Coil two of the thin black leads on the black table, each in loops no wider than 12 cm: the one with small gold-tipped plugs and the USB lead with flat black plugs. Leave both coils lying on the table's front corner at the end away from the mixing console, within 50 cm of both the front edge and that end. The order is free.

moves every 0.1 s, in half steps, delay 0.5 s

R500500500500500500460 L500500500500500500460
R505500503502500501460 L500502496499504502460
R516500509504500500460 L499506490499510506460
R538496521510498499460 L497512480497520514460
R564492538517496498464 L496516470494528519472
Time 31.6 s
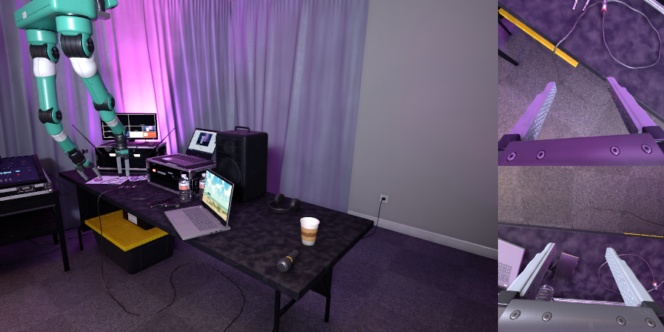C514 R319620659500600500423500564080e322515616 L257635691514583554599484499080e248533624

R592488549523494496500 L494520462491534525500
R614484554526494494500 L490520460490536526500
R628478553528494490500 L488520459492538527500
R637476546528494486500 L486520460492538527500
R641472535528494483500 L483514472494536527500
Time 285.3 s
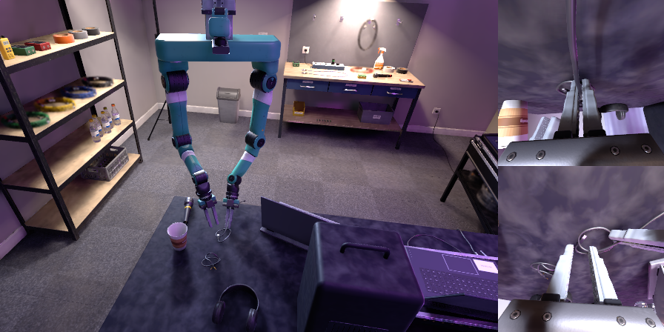C534 R467761502526592470580497560024e422679568 L483773509490571430599500486004e515679575

R500500500467380539500 L503500505
R500500500467380539500 L503500505502500499500
R500500500467380539500
R500500500465380540500 L502500503
R500500500465380540500
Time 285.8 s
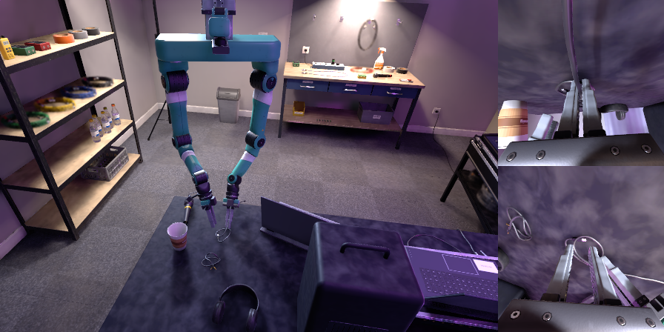C534 R467761502526592470504530595024e422679568 L483773509490571430599500486004e516679575

R500500500468386538500
R500500500476418527500
hold
hold
hold
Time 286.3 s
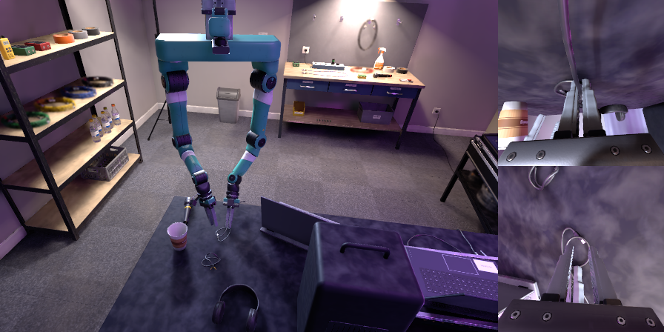C534 R467761502526592470424539553024e423679568 L484773510490572431599500486004e517679576

hold
hold
R531502494501500502500
R559506490504500503500
R576514488508500507500
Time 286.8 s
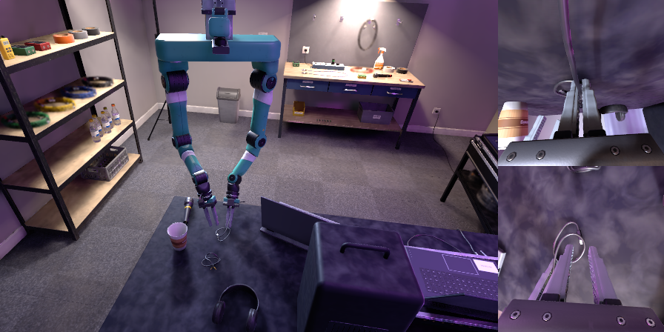C534 R467761502526592469405530509024e422679568 L484773510490572431599500486004e517679576

R570524491512500509500
R549534493519500517500
R528538496525500520500
R512534498525500520500
R504526500520500516500
R501516502513500511500
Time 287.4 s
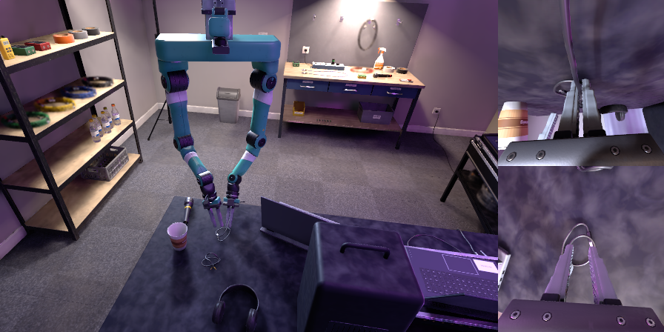C534 R476762500524593472404528510024e429678559 L484773510490572431599500486004e517679576

hold
hold
R498500501501498502476
hold
R500500500500500500500
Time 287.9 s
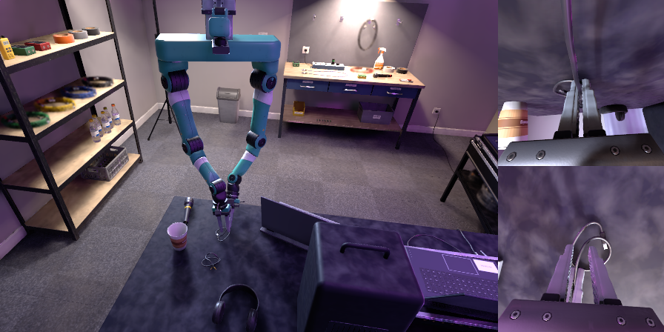C534 R481769499513598485402515513024e441674547 L484773510490572431599500486004e517679576

hold
R500500500
hold
hold
hold
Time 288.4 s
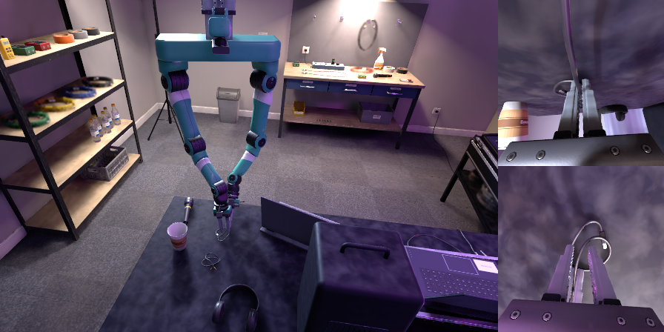C534 R481770500510599488401511513009e443672544 L484773510490572431599500486004e517679576

R500508500497500499500 L498500508498500501522
R500516500494500501500 L495500516
R500516500488500502500 L500504532498502501500
R500510500480502502500 L504508548
R498504501470504503500 L511508569500504500500
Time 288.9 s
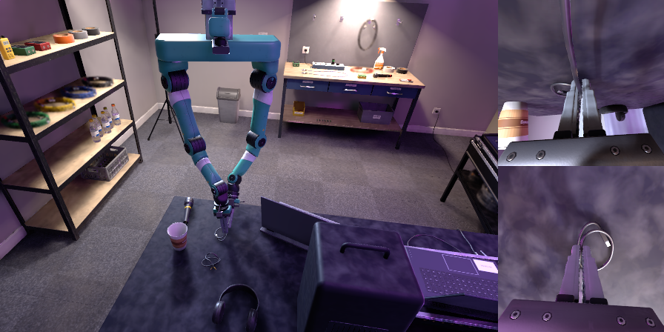C534 R481770500510599488402512513004e443672544 L484773510490572431599500486004e517679576

R498502501462504505500 L515506590502504499500
R501500502461504503500 L520502599504504500500
R503498501465504503500 L522502593503504501500
R502498499476502502500 L518502570
L512502546500502500500
